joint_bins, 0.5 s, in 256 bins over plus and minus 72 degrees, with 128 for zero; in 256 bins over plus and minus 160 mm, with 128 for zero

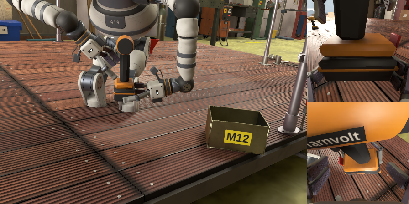R joints 118 18 81 88 121 48 130, 398 107 266, -32 65 -68, 94 26 -20, 120. L joints 124 21 -5 94 86 -81 -12, 388 138 173, 26 -93 -25, -97 -26 -3, 111. Torso joints 160. Camera 1411 398 502, -94 -14 -31, -17 98 9

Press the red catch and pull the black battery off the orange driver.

124 122 126 125 125 122 128 254 128 128 128 128 128 128 128 216 128
